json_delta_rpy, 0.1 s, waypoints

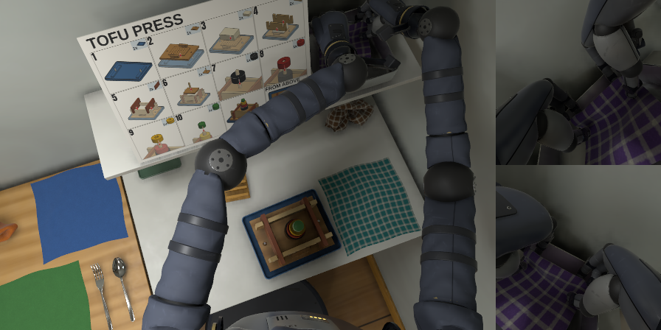R 792 -158 396, 13 25 -96, 92 33 21, 7, tips 15 31 124, 15 63 126, 6 43 74, -10 40 65, -22 40 57. L 770 -74 397, 45 10 -89, -89 -7 -45, 8, tips 15 -30 124, 16 -63 125, 6 -43 72, -10 -41 63, -21 -39 58. Base. Camera 190 105 1180, 30 0 -96, 3 -100 1

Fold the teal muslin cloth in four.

{"right": {"grip": 0.08, "thumb": {"thumb_x": 0.1, "thumb_y": -0.5, "thumb_z": 0.0}, "index": {"index_x": -0.2, "index_y": 0.6, "index_z": 0.0}, "middle": {"middle_x": 0.0, "middle_y": -0.1, "middle_z": 0.2}, "ring": {"ring_x": -0.1, "ring_y": 0.0, "ring_z": 0.2}, "little": {"little_x": 0.1, "little_y": -0.3, "little_z": 2.3}}, "left": {"position": {"x": -1.0, "y": 0.0, "z": 0.1}, "grip": 0.09, "thumb": {"thumb_x": 0.0, "thumb_y": 0.0, "thumb_z": -0.2}, "index": {"index_x": -1.0, "index_y": 0.4, "index_z": 0.1}, "middle": {"middle_x": -0.1, "middle_y": 0.1, "middle_z": 1.6}, "ring": {"ring_x": 0.0, "ring_y": 0.1, "ring_z": 3.2}, "little": {"little_x": 0.0, "little_y": 0.0, "little_z": 1.4}}, "base": {"forward": 0.0, "left": 0.0, "turn_left": 0.1}}
